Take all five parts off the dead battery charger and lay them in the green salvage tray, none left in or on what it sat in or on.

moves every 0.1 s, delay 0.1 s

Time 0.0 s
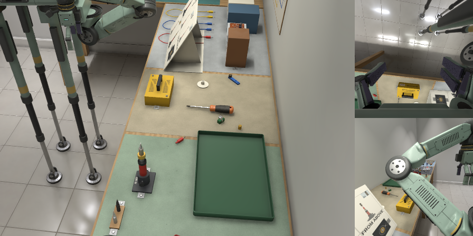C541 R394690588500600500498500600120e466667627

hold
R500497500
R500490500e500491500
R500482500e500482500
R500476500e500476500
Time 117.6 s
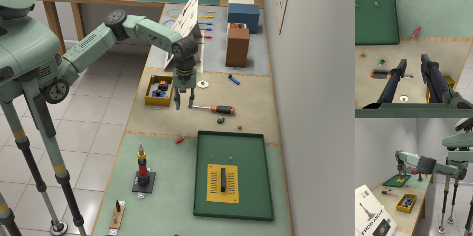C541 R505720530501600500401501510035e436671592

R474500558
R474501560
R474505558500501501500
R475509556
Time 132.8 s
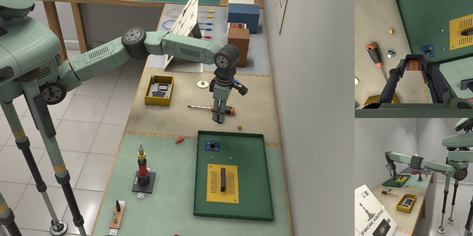C541 R545722506499600500474499403037e467675543

R518526475500486499500
R511529488500492499500
R506531495
R503530499
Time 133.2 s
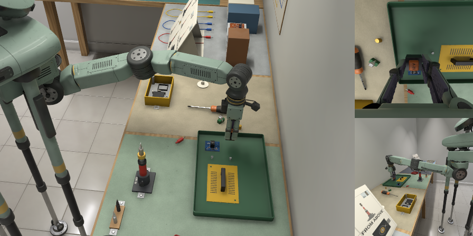C541 R552734496500600500491500400037e470682533

R501526500
R500519501
R500511501
R499505500
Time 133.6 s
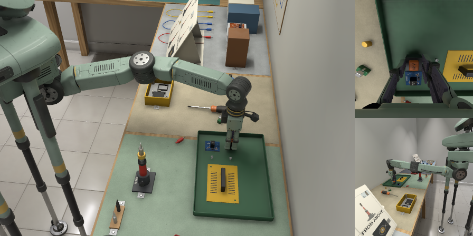C541 R552744496500600500491500400037e471686534

hold
R500500500
hold
R500500500500500500514
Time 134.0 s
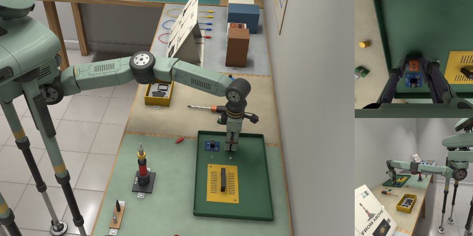C541 R552744496500600500491500400037e471686535

hold
hold
hold
hold
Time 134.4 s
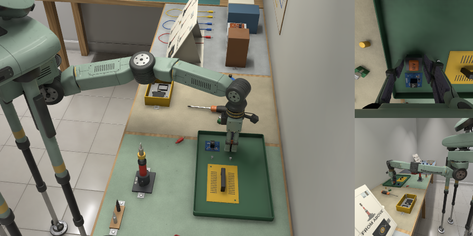C541 R552744496500600500491500400051e471686535

hold
R500488500
R500474500
R499462500
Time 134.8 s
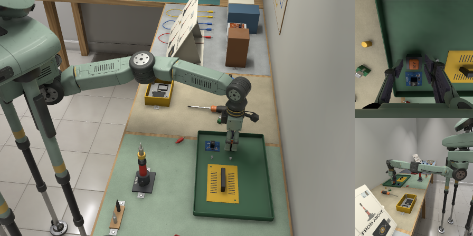C541 R552739496500600500491500400051e470684534

R498458500
R490456501
R482457502
R475461503
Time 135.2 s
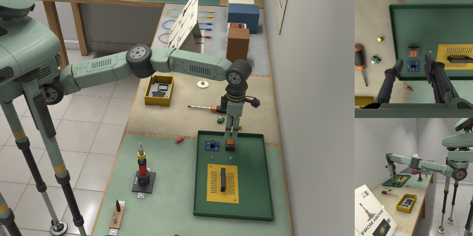C541 R548721496500600500491500400051e468675535

R474468502
R478477502
R484484502
R489489501
